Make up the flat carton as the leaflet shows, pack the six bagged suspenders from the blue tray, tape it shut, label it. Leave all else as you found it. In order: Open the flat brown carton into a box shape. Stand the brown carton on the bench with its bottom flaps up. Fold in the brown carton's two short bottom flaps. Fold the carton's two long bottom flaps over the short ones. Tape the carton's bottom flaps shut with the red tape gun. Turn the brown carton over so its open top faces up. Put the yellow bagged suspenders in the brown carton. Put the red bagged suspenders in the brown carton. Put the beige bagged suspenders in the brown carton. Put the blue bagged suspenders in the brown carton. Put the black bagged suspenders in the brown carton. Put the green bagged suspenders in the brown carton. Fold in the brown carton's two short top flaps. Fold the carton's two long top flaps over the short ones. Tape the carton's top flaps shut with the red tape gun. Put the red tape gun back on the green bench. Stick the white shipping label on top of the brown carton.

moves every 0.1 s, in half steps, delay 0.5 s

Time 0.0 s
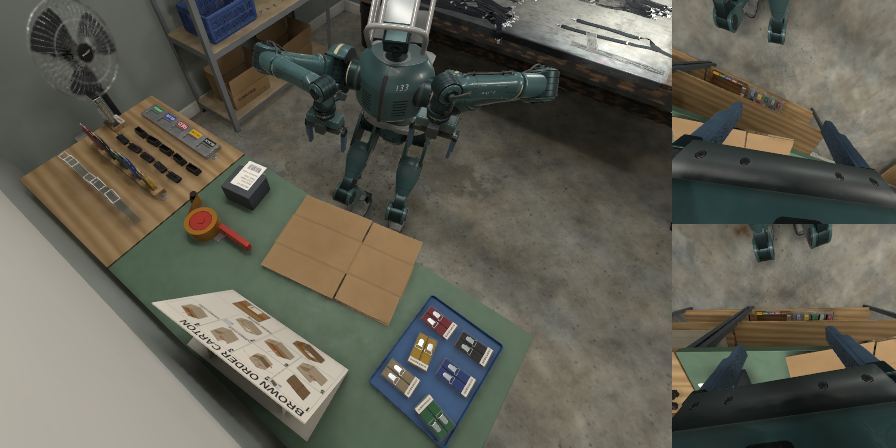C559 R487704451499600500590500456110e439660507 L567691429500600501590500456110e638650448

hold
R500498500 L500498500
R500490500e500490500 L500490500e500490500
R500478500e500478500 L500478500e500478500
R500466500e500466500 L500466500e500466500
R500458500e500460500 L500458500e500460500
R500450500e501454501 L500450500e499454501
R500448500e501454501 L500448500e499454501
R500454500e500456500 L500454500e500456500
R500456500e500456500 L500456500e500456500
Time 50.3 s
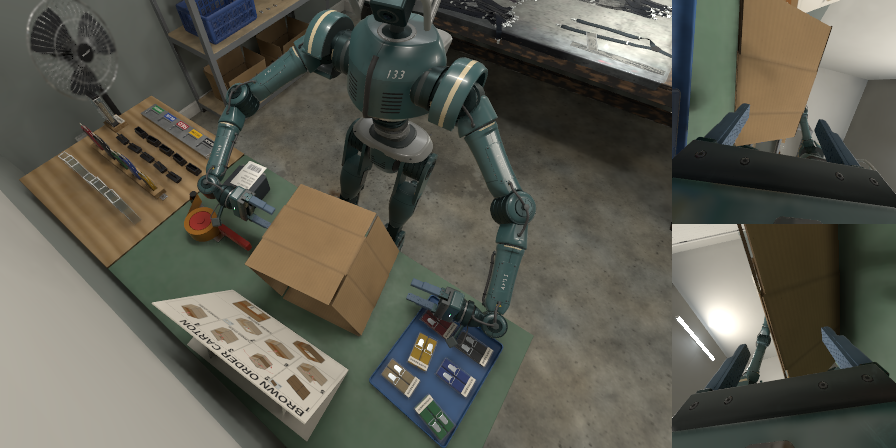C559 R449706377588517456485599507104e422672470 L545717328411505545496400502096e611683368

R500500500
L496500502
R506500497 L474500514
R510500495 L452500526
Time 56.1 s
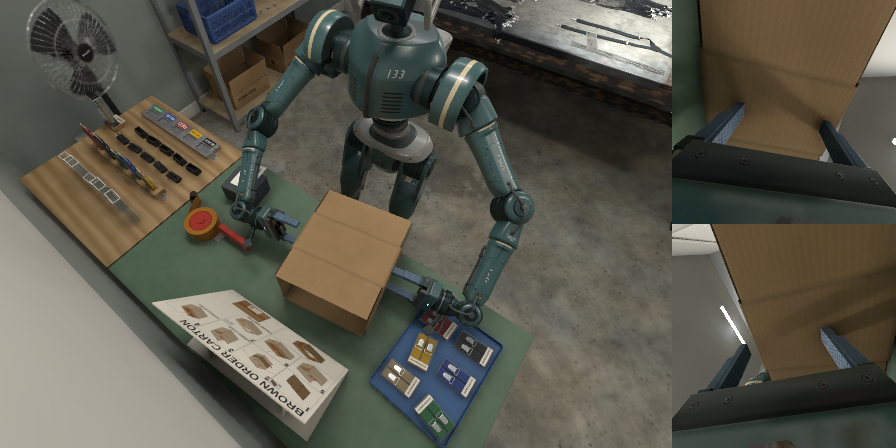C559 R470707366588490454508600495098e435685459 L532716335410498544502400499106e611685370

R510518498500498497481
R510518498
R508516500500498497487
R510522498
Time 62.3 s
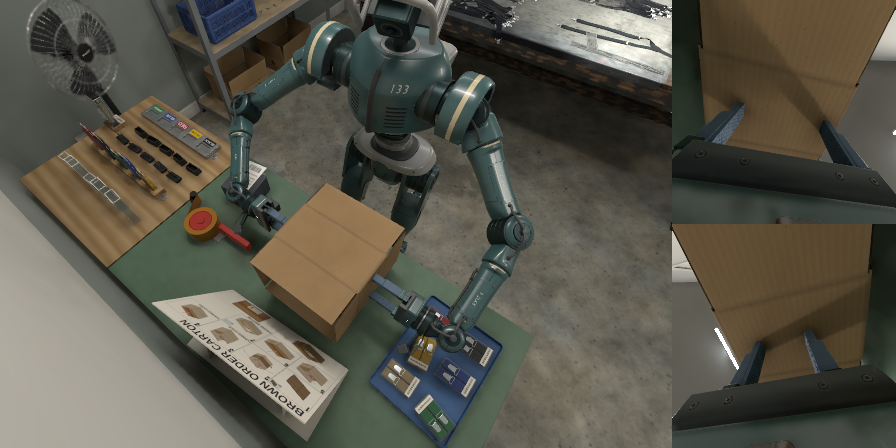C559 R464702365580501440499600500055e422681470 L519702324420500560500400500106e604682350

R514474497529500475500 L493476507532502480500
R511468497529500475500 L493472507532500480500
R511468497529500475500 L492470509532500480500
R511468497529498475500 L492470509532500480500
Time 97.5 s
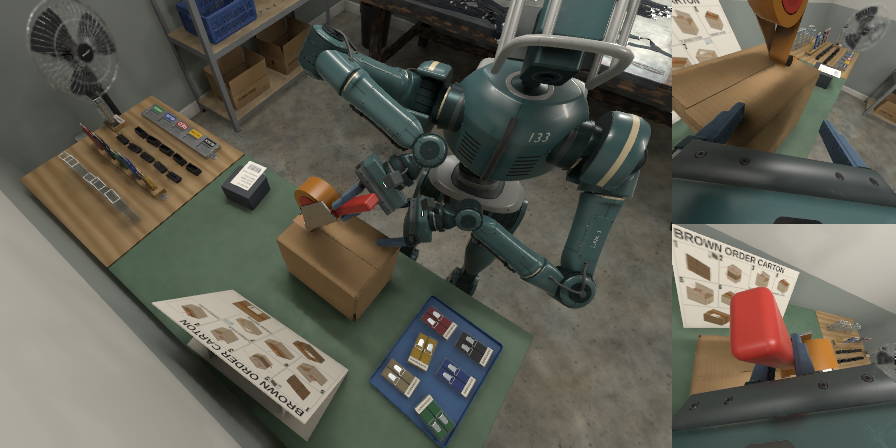C559 R497645343419553474442434548022e492598408 L525688361409540513517505598105e634694319

R548518457500500497500e543506450
R549520455500498497500e546506456
R549520455501498496500e559496462
R550520454501500496500e559500462
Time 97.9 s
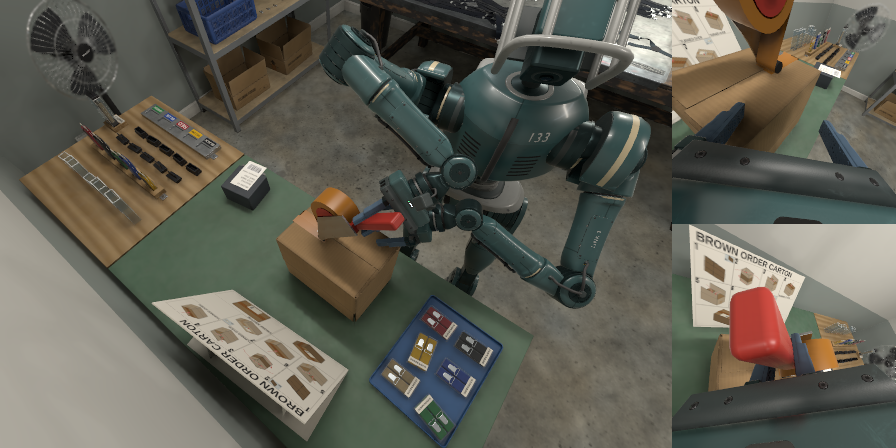C559 R509647334416549477446429545022e505592395 L525688361409540514517505598105e634694319

R550518454498500496500e548510463
R549520455498498496500e542520463
R549520455498498496500e541522464
R549520455500498494500e542524466
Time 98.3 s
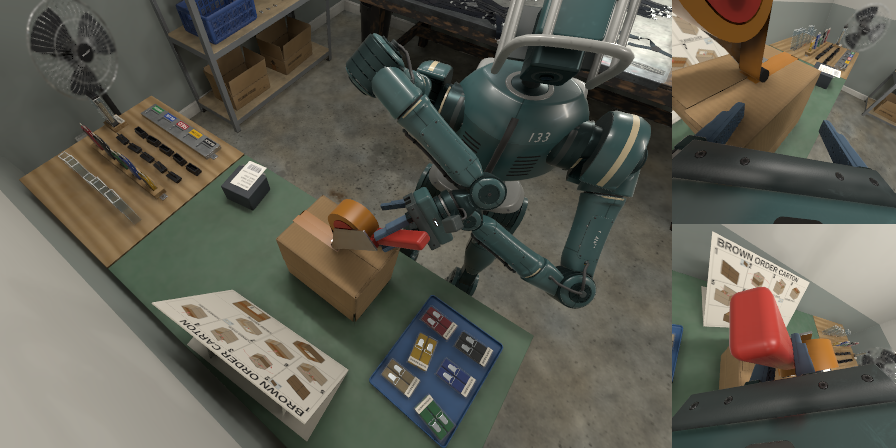C559 R518648327414546478449425543022e517591384 L525688361409540514517505598105e634693319

R549518455500500494500
R548518457
R544516458497498492500
R541514461
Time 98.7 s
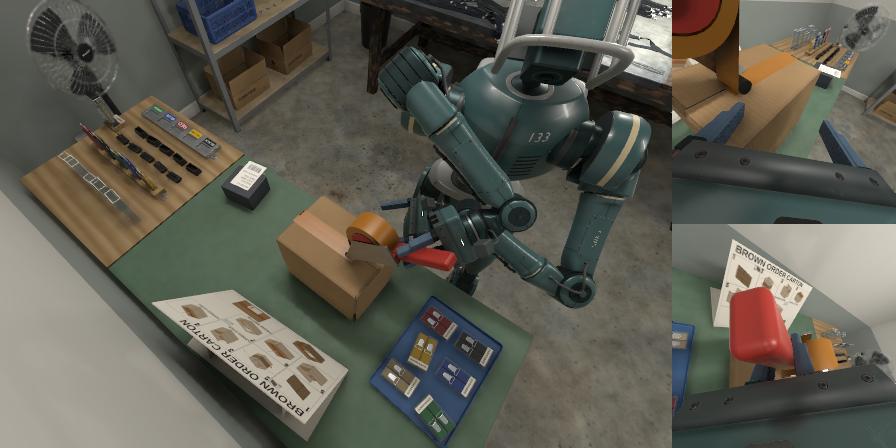C559 R529650317412543480453421540022e531593375 L525688361409540514517505598105e634693319

R539512463
R537514466e519528482
R527514471494500492500e512528484
R508510488
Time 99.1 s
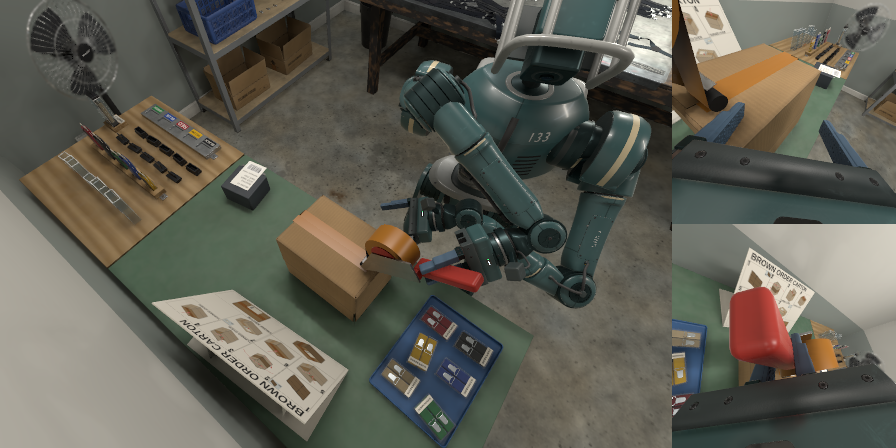C559 R539651309410540482456418537022e542598368 L525688361409540514517505598105e634693319

R492514503
R478512515
R472506518e485482511
R481500512e493482510
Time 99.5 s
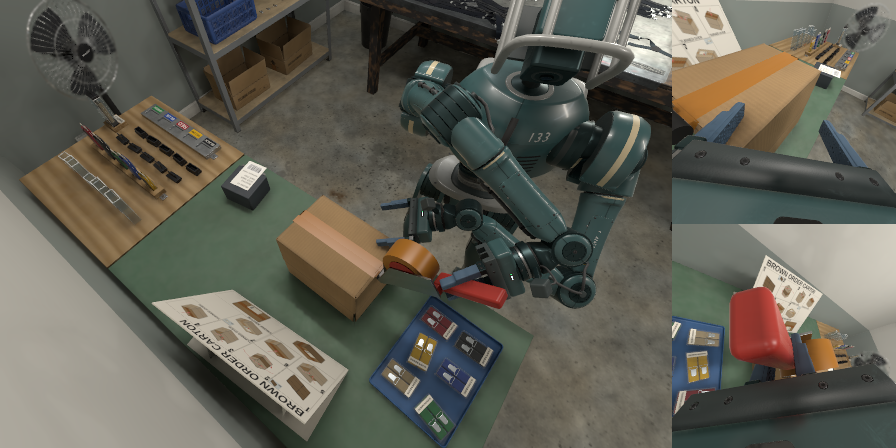C559 R548653302412543480452421538022e549603364 L525688361409540514517505598105e634693319

Re502492504
hold
hold
R492500506503500503500
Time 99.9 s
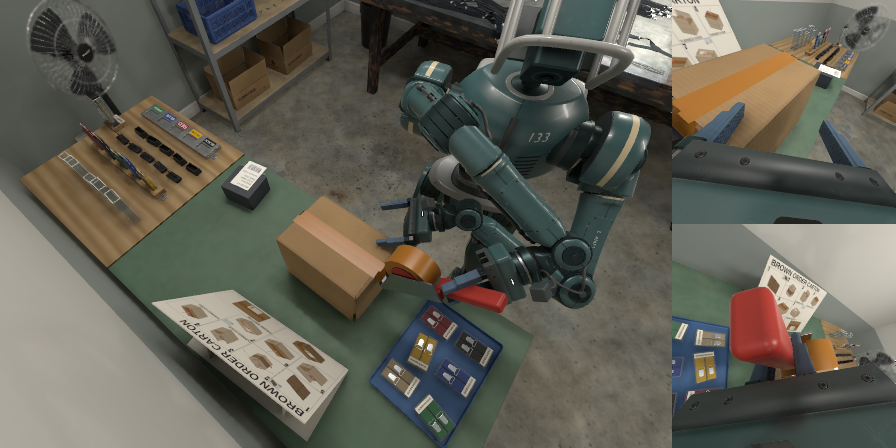C559 R548656301412544480452422539022e547605363 L525688361409540514517505598105e634693319

R485500511
hold
hold
hold
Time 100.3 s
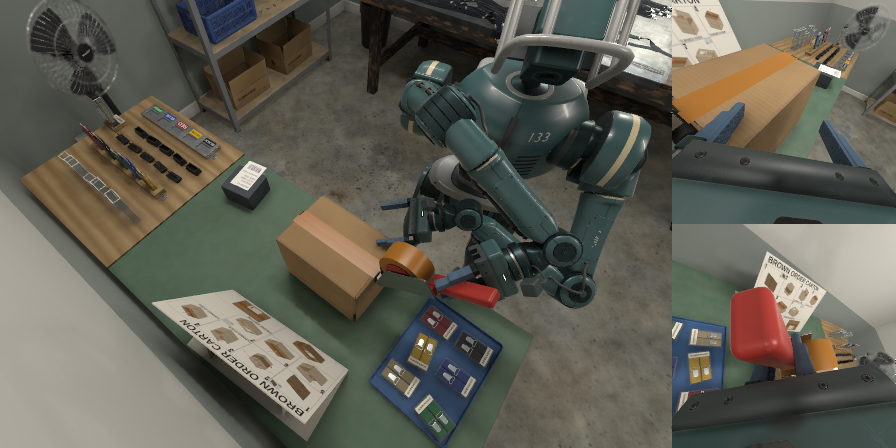C559 R546656303412544480452422539022e546603364 L525688361409540514517505598105e634693319

R493508502
R496518502
R496530502
R494536500
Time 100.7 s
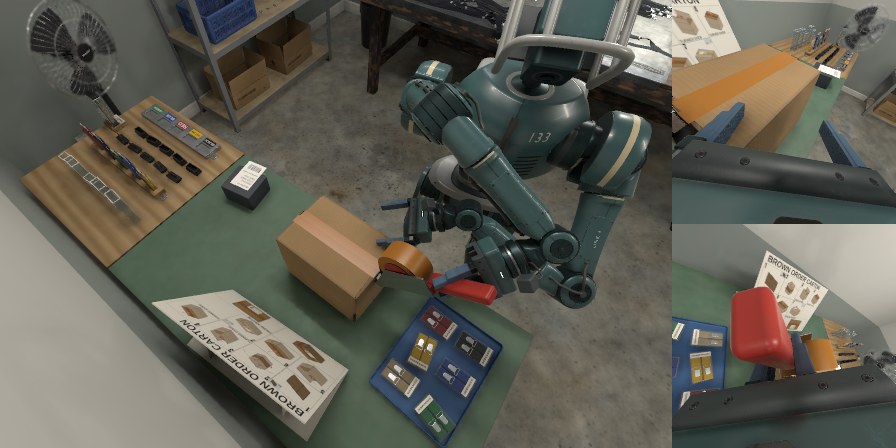C559 R545656304413545479450424541022e544601365 L525688361409540514517505598105e634693319

R490532505504500504500
R486522509501500501500
R475500515495500493500
R467484521491500489500
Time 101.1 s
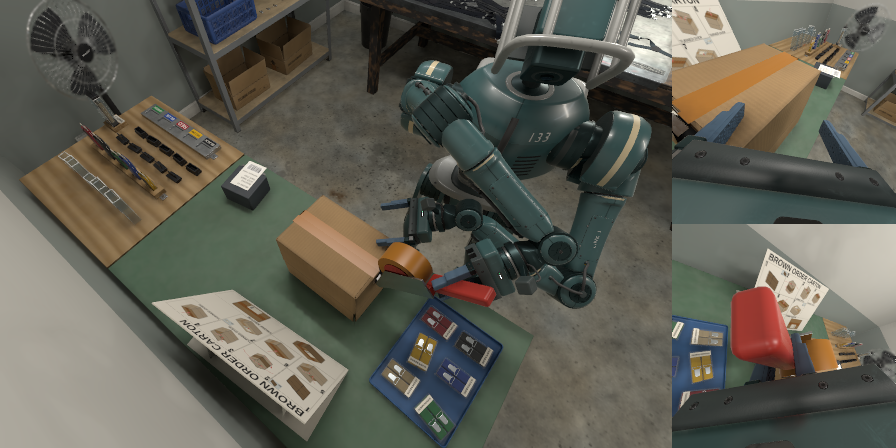C559 R545659304413545479451423540022e545602364 L525688361409540514517505598105e634693319

R464472524488500486500
R467474524491500486500
R477482517497502494500
hold
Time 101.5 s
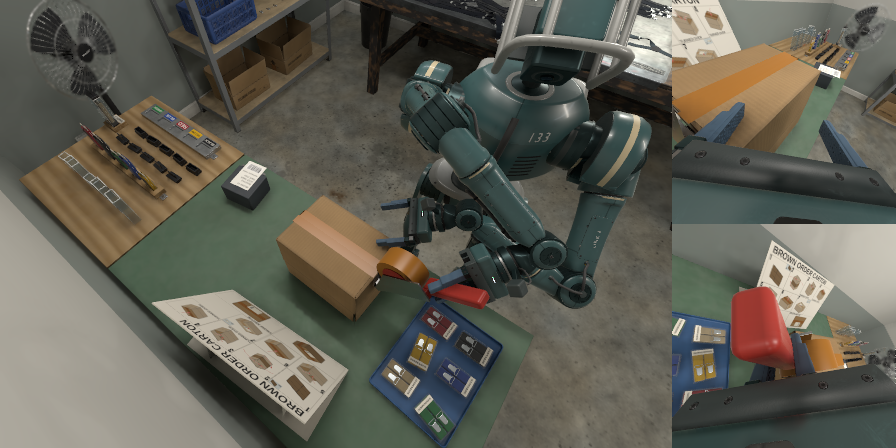C559 R544664305414547478449425542022e544605363 L525688361409540514517505598105e634693319

R494498503507500507500
hold
R496498502
R507488493
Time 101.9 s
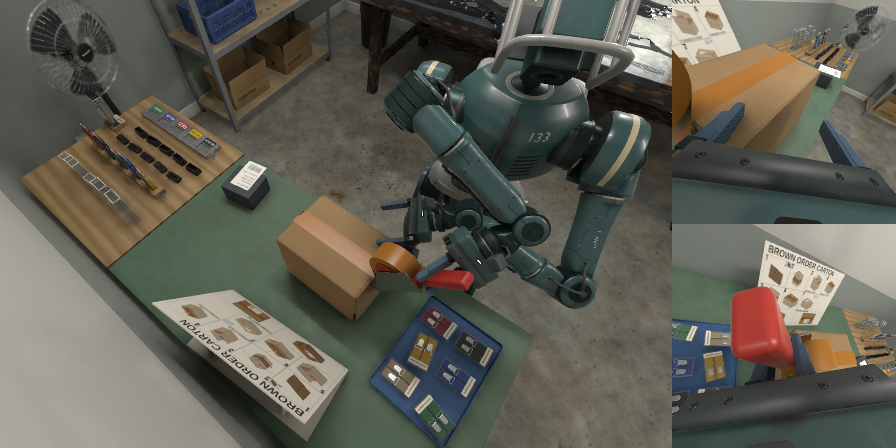C559 R539660309422556472438439550022e532598370 L525688361409540514517505598105e634693319

R518472484506500508500
R512440487503500506500
R496412499499500499500
R475400512501498496500
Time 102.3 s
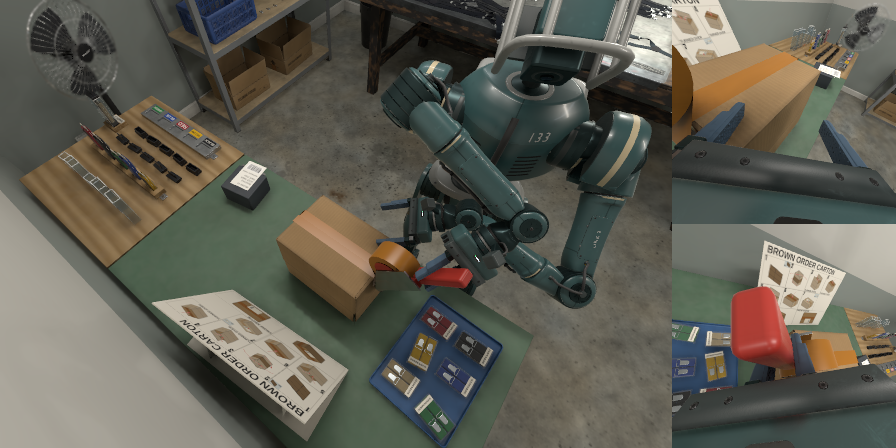C559 R539659310422556472438439550022e531598371 L525688361409540514517505598105e634693319

R460410520506498497500
R435436533516496501500
R413460545524494503500 L498530496
R399480551529494504500e432486562 L498520496
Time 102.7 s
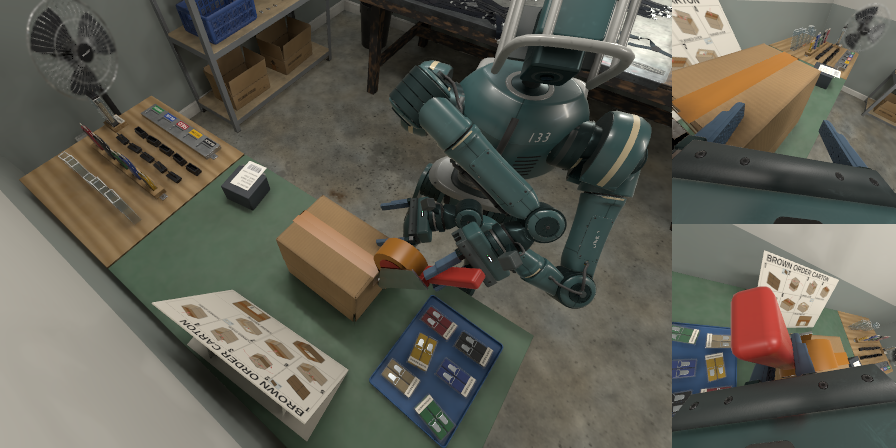C559 R541650308420554474440436549022e534597370 L525688361409540514517505598105e634693319

R398488553527494503500e433492564 L501504496
R400496552528492502500e435498562 L504476496509500490500
R402500554530492503500 L507448493508502494500
R402504557530494503500 L508432477506508500500
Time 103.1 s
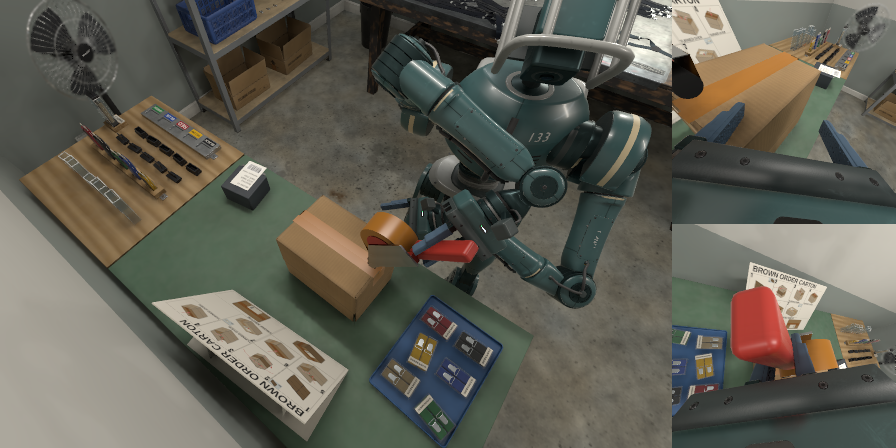C559 R531634314422558475438435543022e527589380 L525688361409540514517505598105e634693319

R403506555528494502500 L508440453504514504500
R405512554530492500500 L508462426505520507500
R405518554530492500500 L510488406505524507497
R403522555530492500500e456524557 L510516400505524510500
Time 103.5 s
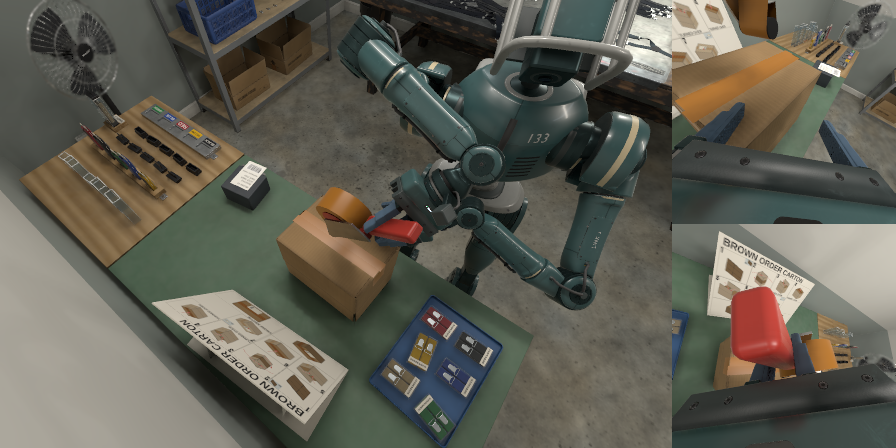C559 R512632323423561482436428528022e512587394 L525686360411543514517502599105e633692317

R405526554528492499500e461524557 L510540406506522511500
R407530554528492499500e465526552 L509564422508522512500
R409534552528492499500 L509578435506522514500
R409536552528492499500 L508592450505524513500
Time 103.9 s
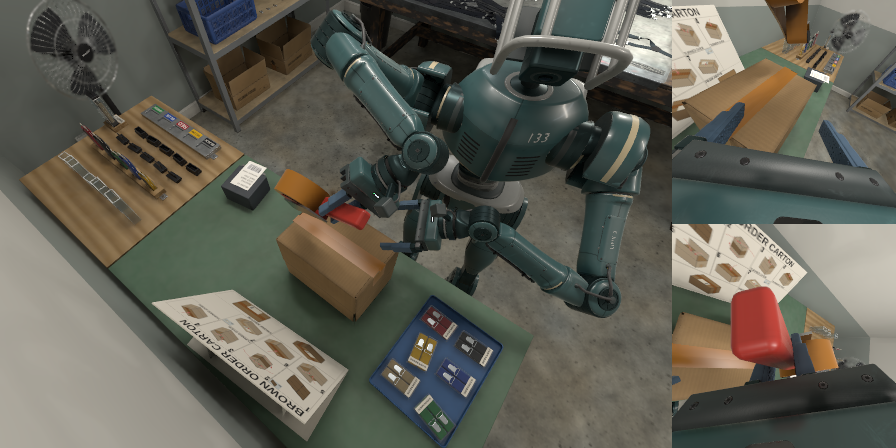C559 R489635336424564491435424507022e499591406 L527674349412540526528499596103e637682310

R409540552528492499500e462552541 L507598463505524513500
R413546550530492497500e461564537 L506602473503524514500
R414554549528492496500e465566533 L503602479503522514500
R419558547528492496500e470564530 L504580487502516510500
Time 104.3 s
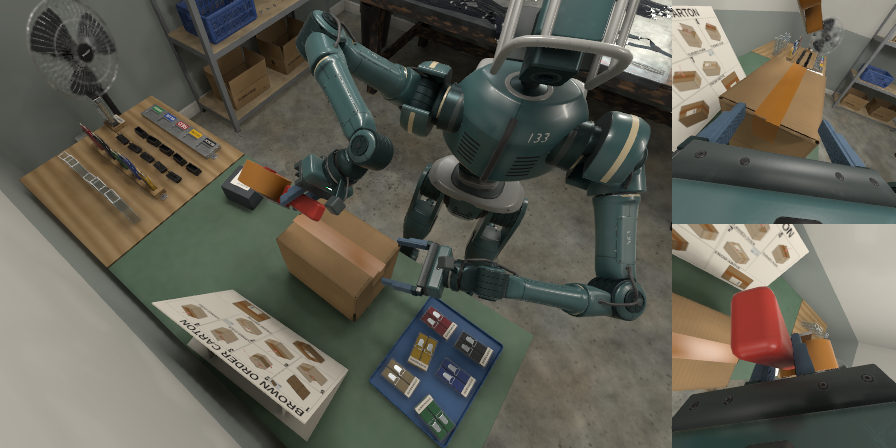C559 R469641348426567499434426488022e490596419 L529684330415532541543497590102e648681307

R420560546528492496500e476562527 L503552494502510507500
R424564544527492495500e481556521 L503526497
R428568543527490495500e485550516
R432574541527490495500e488546510
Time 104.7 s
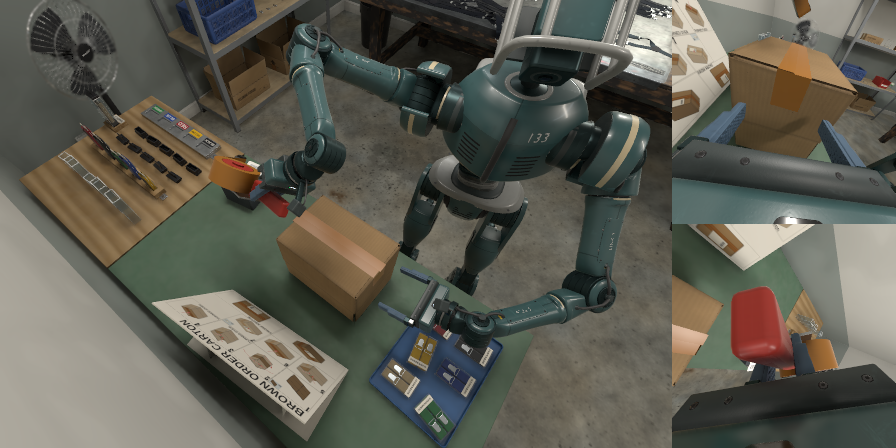C559 R450651359428569508433433469022e482607428 L531705322421523557558499582102e645693316

R435580538528490493500e490546505 L500500500
R439582534527490492500
R442584531525490493500 L500500500
R449590529525490493500e493538480
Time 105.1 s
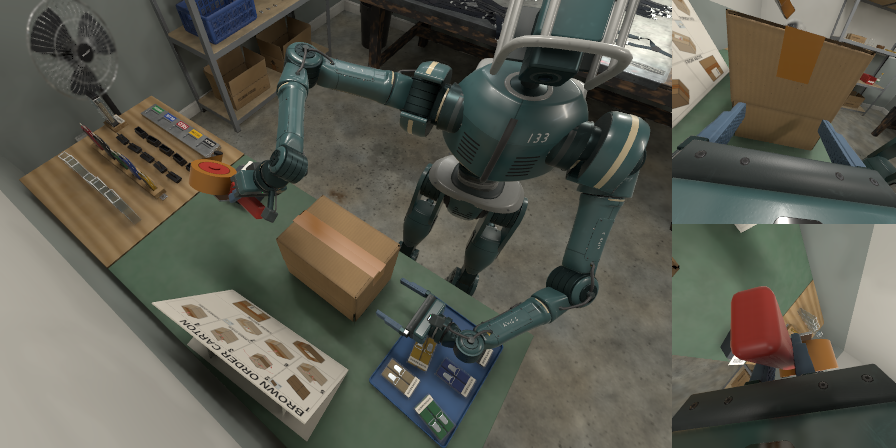C559 R435663367430570515432442455022e477620434 L531714321424518562563500578102e639696320

R456596527527490492500e495540473
R459600524525490490500e497534465
R461598521525490490500
R468600517525490490500e499544450
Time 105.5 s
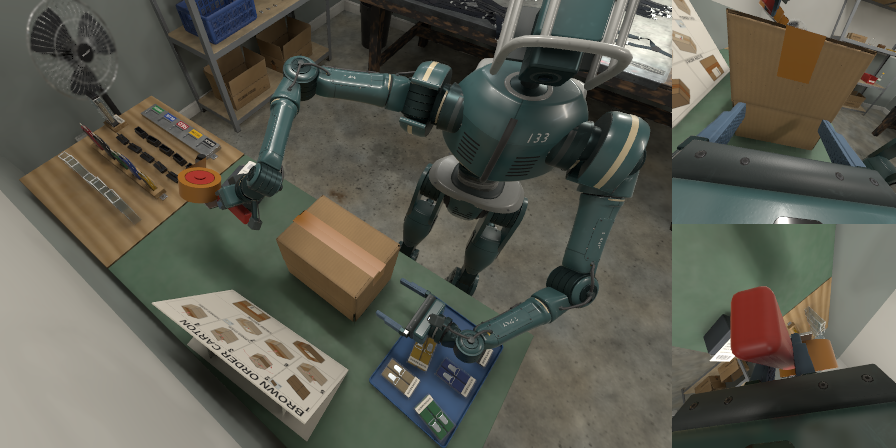C559 R419682377434571524433459438022e475630435 L531714321424519562563500578102e639696320

R474602514524490489500e505558447
R479600511522490491500e509558443
R483592509518492492500e513554441
R490570505513494495500
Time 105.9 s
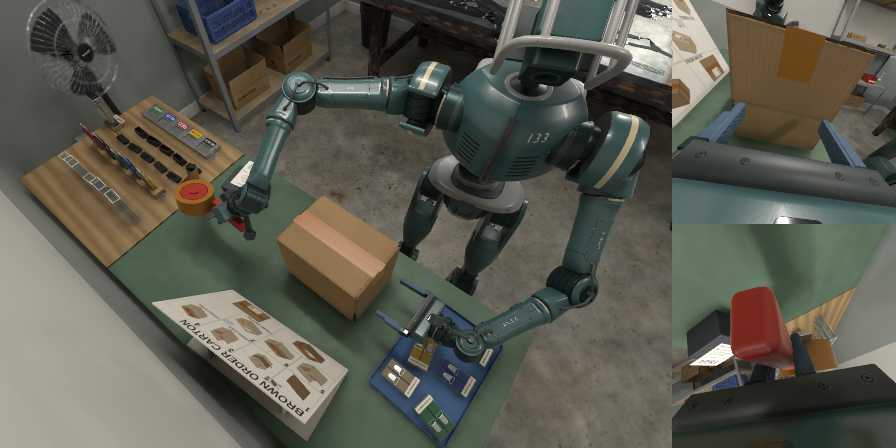C559 R409703383438572532435476428022e474637430 L531714321424519562563500578102e639696320

R496552502507498498500
R500538497504498501500
R500532497
R500528497
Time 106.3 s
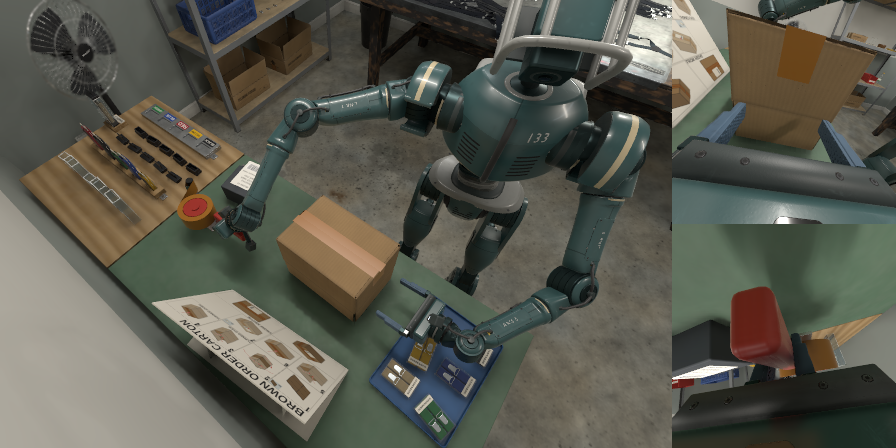C559 R403724387442571540439495421022e475648420 L531714321424519562563500578102e639696320

R501526499499502501524
R501516499
hold
hold
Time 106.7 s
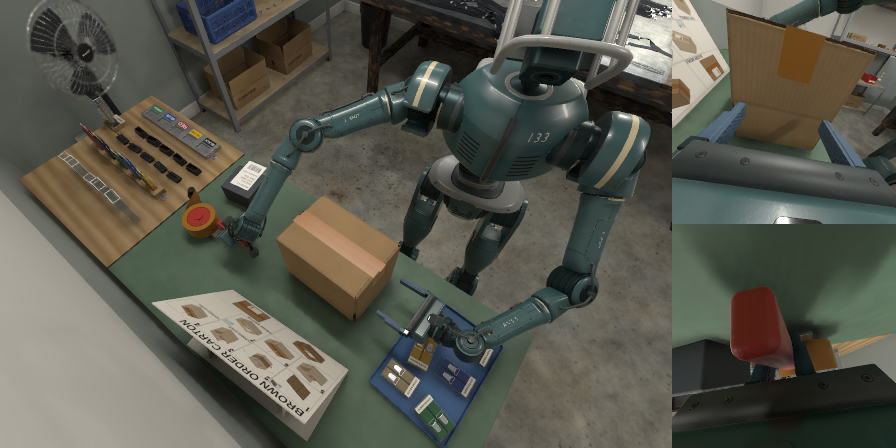C559 R402735388443571542441501419022e477657412 L531714321424519562563500578102e639696320

hold
hold
hold
hold
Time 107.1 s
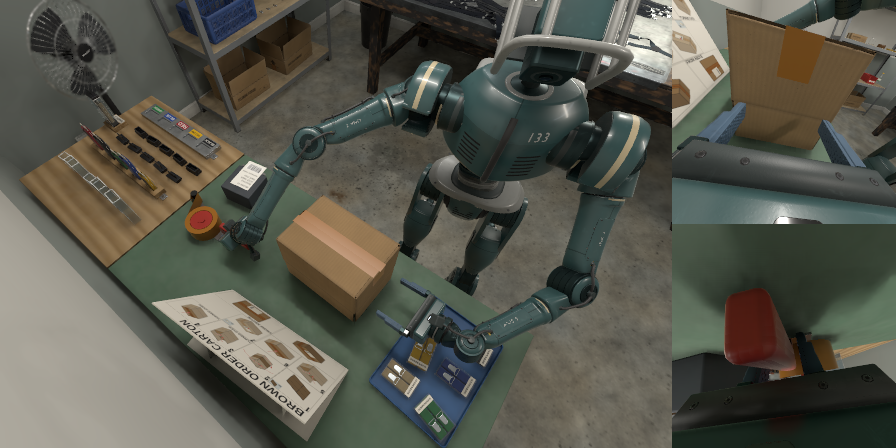C559 R402739387443571542441500420038e479661409 L531714321424519562563500578102e639696320

hold
hold
R501498501
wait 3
R501458499493500490500
R506422497486500482500
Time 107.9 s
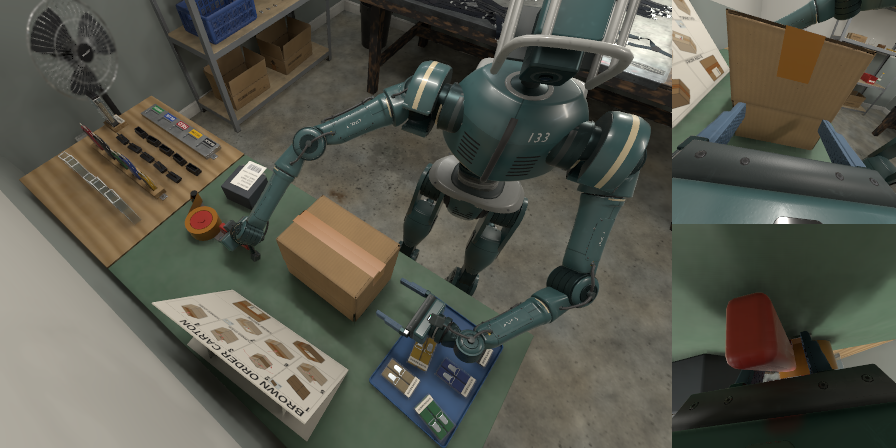C559 R402739387443571542441500420046e479661409 L531714321424519562563500578102e639696320

R515424495480500474500
R529458492478500471503
R536482490476500470500
R541492491476500470500
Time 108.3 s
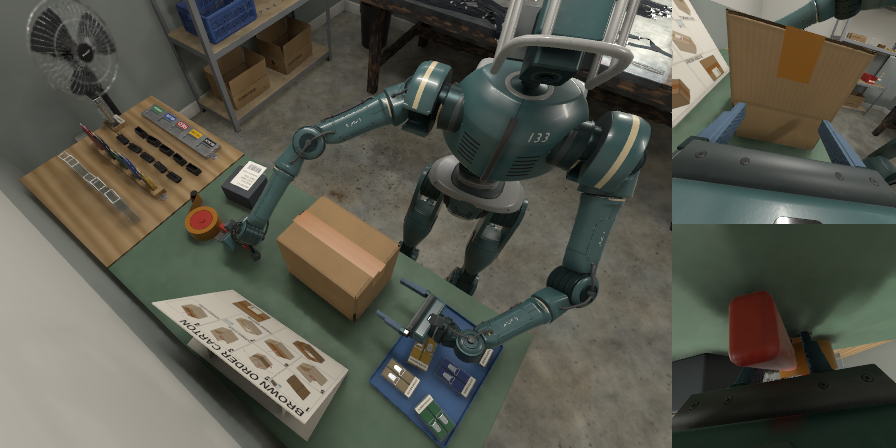C559 R402739387443571542441500420046e479660409 L531714321424519562563500578102e639696320

R543498491475500469500
R542498490475500469500
R542498490475500469500
R545498490475502469503
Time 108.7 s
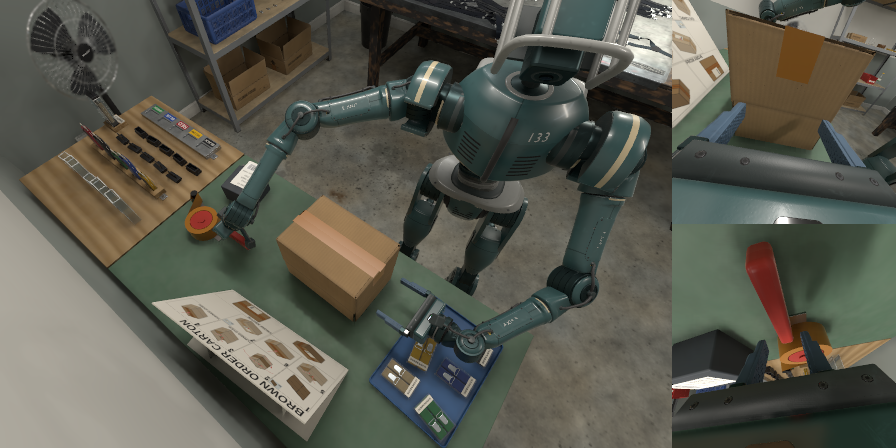C559 R405727387453582534441499419046e475650421 L531714321424519562563500578102e639696320

R545496490475502469500
R545496490475500469500
R543496491475500469500
R543494491476500467503
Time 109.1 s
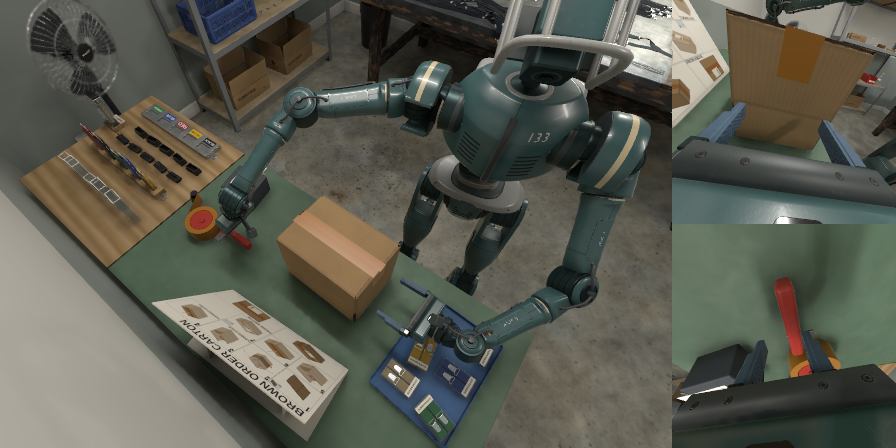C559 R415726384476596515441498420049e474647430 L531714321424519562563500578102e639696320

R543492491476502467500
R543492488475502469500
R543492491476500470500
R543492491476500467500
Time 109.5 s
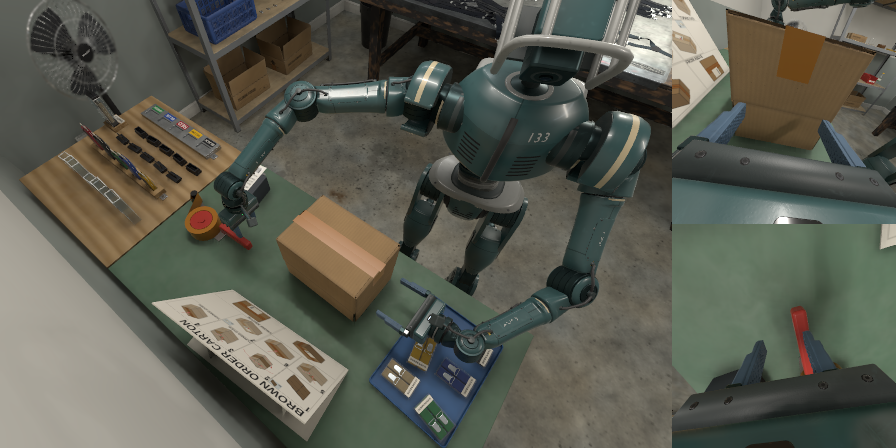C559 R424725382498600497440496420052e474648436 L531714321424519562563500578102e639696320

R543490491476500467500
R543490491476500467503
R543490491476500467500
R543490491476500467500
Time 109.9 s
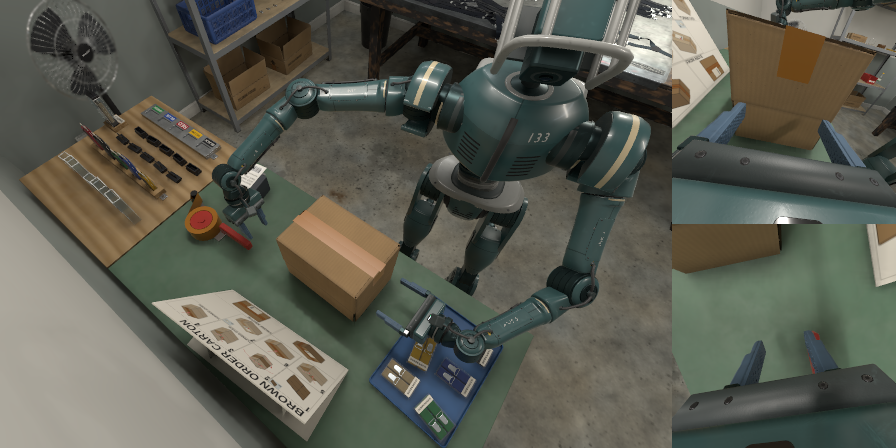C559 R433723380520596479438496422055e475649440 L531714321424519562563500578102e639696320

R542488493477500468500
R542486493477500468500
R542486493476500467500
R542488493476500467503e503516497
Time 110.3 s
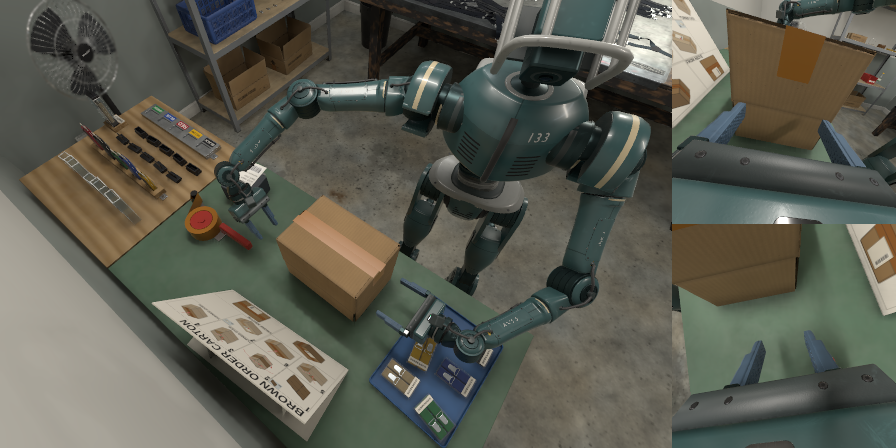C559 R442721378541583463437497422058e475651442 L531714321424519562563500578102e639696320

R539488493476500467500e501516490
R539486493476500467500 L499500501
R538486494477500468500 L490500507
R538486494479500473500 L479500516
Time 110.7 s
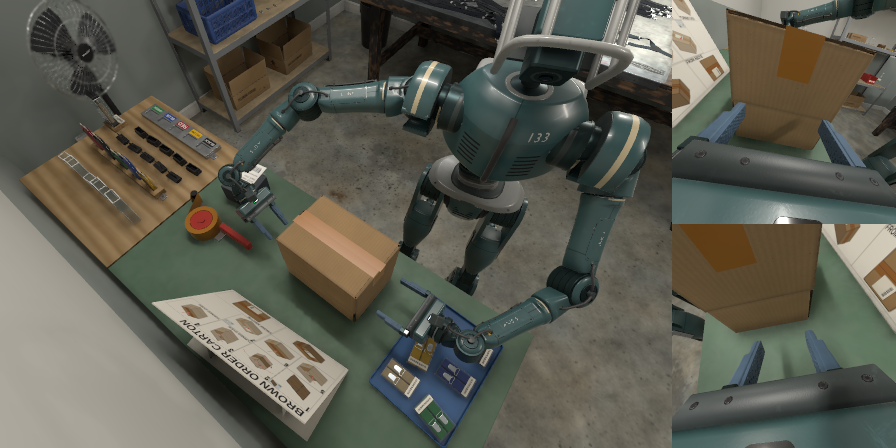C559 R451719376559564450437498423058e476655443 L531714321424519562563500578102e639696320

R534490490484498479500 L470500524
R532494486491498486500 L466500528
R529498480495500493500 L467500527
R525498482 L473500521
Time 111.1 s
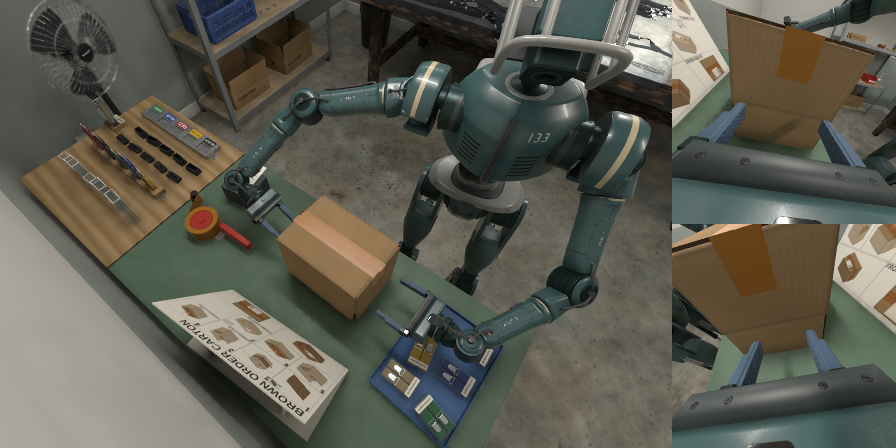C559 R460716374571539441436499423061e476658442 L531714321424519562563500578102e639696320

R516500488 L484500512
R512500492 L490500507500500500497
hold
hold
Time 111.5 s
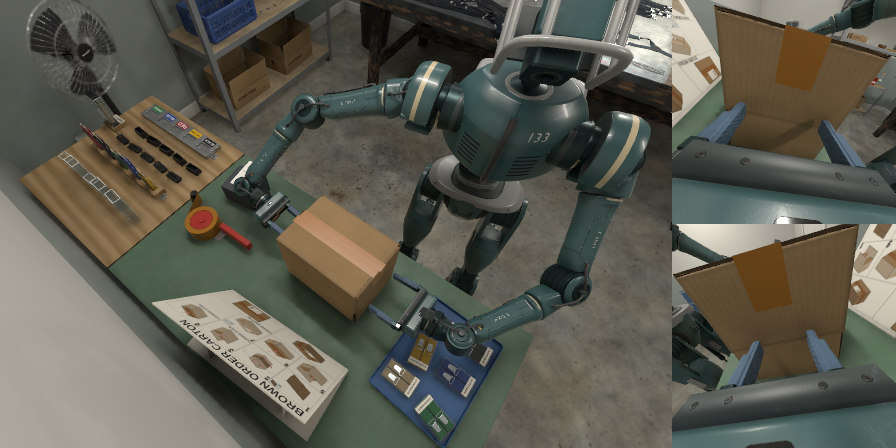C559 R466714373576521438437500422061e477662442 L526714324424519562563500578102e635697322

hold
hold
hold
hold
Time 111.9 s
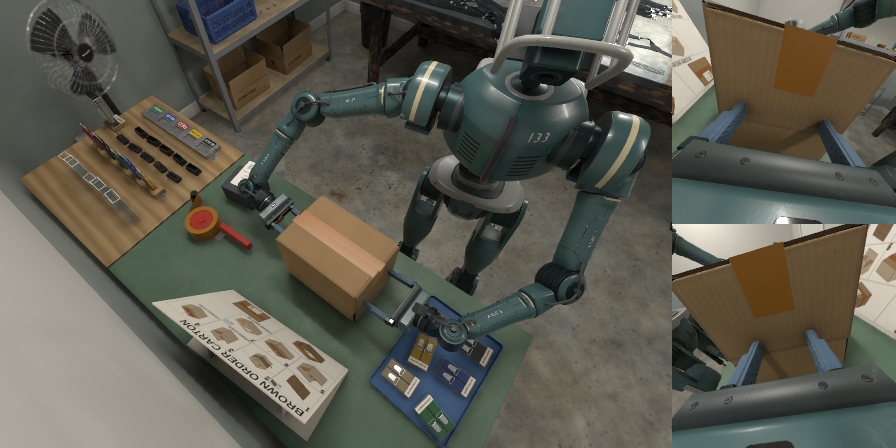C559 R469714371575520437436500424061e477661443 L523714327425519563564500577100e632696322

R511486494505496494500 L492486506504498496500
R511462494512496487500 L492462506515498489500
R511450494519496479500 L492448506523496486500
R511456494523496475500 L493454507528496482500
R511466494526496472500 L492464506532496480500
R510472493526498472500 L492470506532496480500
R510478493526498472500 L492478506532496480500
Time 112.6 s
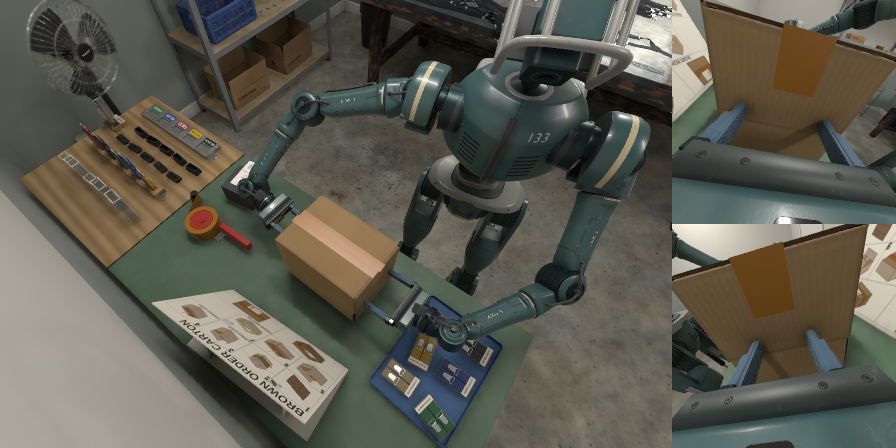C559 R469713371575519437436502424061e477661444 L523714327425519563564498577100e632696322

R510484493526498472500 L492486506530496479500
R510492493526498472500 L492492506532496480500
R510494493526498472500 L492494506532496480500
R510494493526498472500 L493494507532496477500
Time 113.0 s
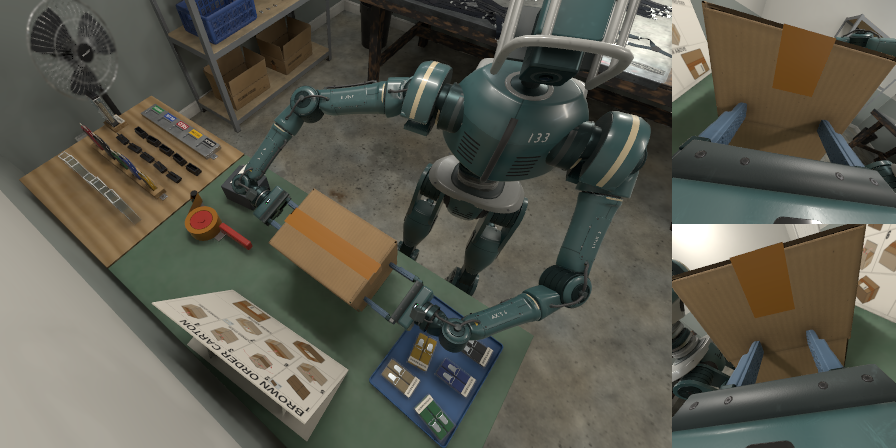C559 R469704370578516440438527426061e476658445 L523704327426515566561473574100e632693319

R510492493526500472500 L493494507532496477500
R510494493527500473500 L493494507530496479500
R510498493527500473500 L493498507530496479500
R510502493527500473500 L493500507530496479500
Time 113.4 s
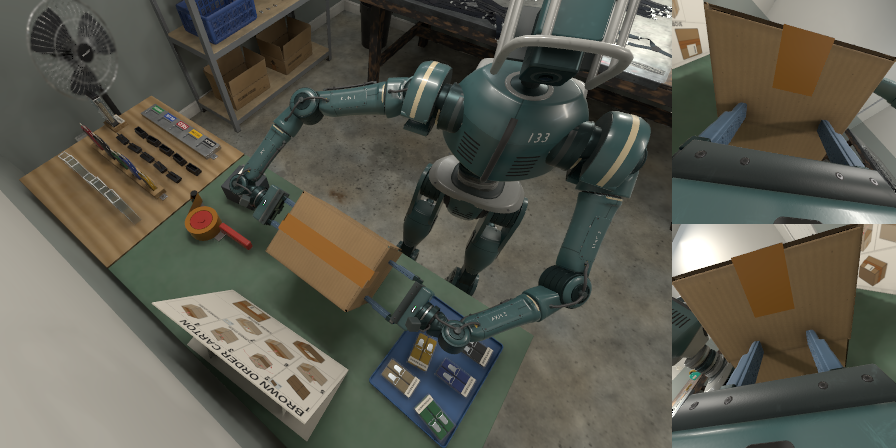C559 R469701370580511442445552434061e476658443 L523702327427510568554449566100e631692318

R510502493527500473500 L493502507530496479500
R510500493527500473500 L493502507529496478500
R510500493527500473500 L495502509529496478500
R508502491527502473500 L495502509529496478500
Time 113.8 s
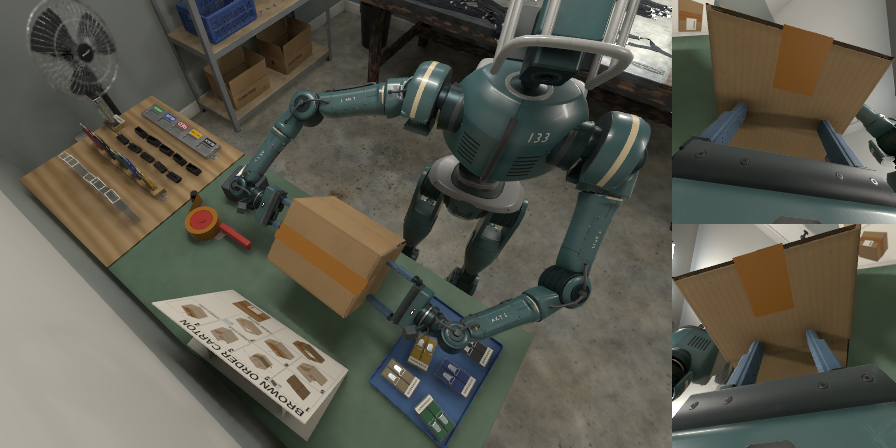C559 R469700370581507442456573447061e476659442 L523700327426506568543428553100e631692319

R508500491527502473500 L493502507529496478500
R508500491526502475500 L493502507529496478500
R510500493527500476500 L495502509529496478500
R510500493529500475500 L495502509530496476500
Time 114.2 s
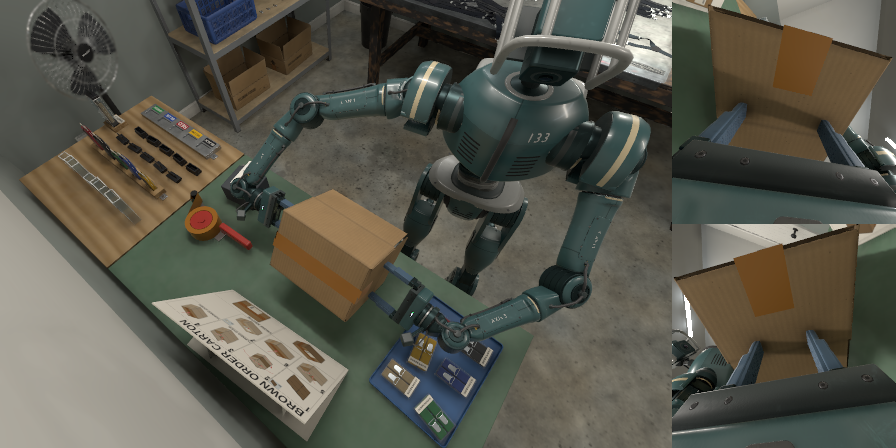C559 R469700370581504441468587462061e476660440 L522701327425503566531413539100e632692319

R508500491529502475500 L495502509530496476500
R508500491527504476500 L495502509529496478500
R508500491527506476500 L493502510527494476500
R507498493529508478500 L493500510527492476500
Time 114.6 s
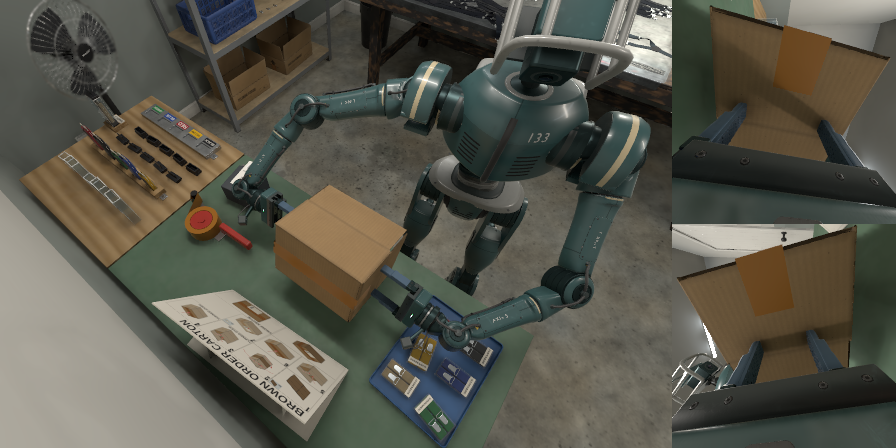C559 R469701369579501439485597483061e476660440 L522701327423500563514403518100e633693319

R508498491529508478500 L495500509527492476500
R507498490529508478500 L493500510527492476500
R507498490529508478500 L495500509526492475500
R508498491529506480500 L493500510526492475500
